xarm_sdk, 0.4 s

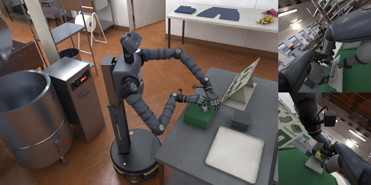R 590 -70 960, 76 -12 -64, 63 -10 77, 12, tips 15 34 123, 22 61 125, 4 61 126, -12 62 122, -27 64 109. L 653 -87 934, 15 -39 -91, -33 85 -42, 51, tips 14 -13 124, 21 -79 125, 4 -79 125, -12 -80 122, -27 -82 109. Base. Camera 356 -1320 2104, -15 76 -63, 99 13 -8
right.set_servo_cartesian([590.0, -70.1, 959.9, 129.8, 0.1, 81.0])
right.set_gripper_position(106)
right.move_thumb(14.9, 34.0, 123.5)
right.move_index(21.6, 60.8, 125.2)
right.move_middle(4.0, 61.1, 125.6)
right.move_ring(-12.4, 61.5, 121.6)
right.move_little(-27.0, 63.7, 108.8)
left.set_servo_cartesian([653.4, -87.4, 933.7, -155.4, -0.1, -159.0])
left.set_gripper_position(454)
left.move_thumb(14.3, -13.1, 124.2)
left.move_index(20.7, -79.3, 125.3)
left.move_middle(4.2, -79.4, 125.4)
left.move_ring(-12.2, -80.2, 121.7)
left.move_little(-27.3, -82.1, 109.2)
base.move(0.0, 0.0, 0.0)

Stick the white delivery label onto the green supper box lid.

right.set_servo_cartesian([607.1, -71.5, 920.4, 129.9, 0.1, 80.9])
right.set_gripper_position(124)
right.move_thumb(14.5, 31.7, 124.3)
right.move_index(21.6, 60.1, 125.2)
right.move_ring(-12.3, 61.2, 121.8)
left.set_servo_cartesian([655.7, -87.3, 925.3, -154.9, -0.1, -159.0])
left.set_gripper_position(490)
left.move_thumb(11.5, -10.0, 124.1)
left.move_index(20.6, -79.8, 125.3)
left.move_middle(4.3, -79.5, 125.4)
left.move_ring(-12.3, -80.0, 121.6)
left.move_little(-27.4, -82.1, 109.2)
base.move(0.1, 0.0, 0.0)
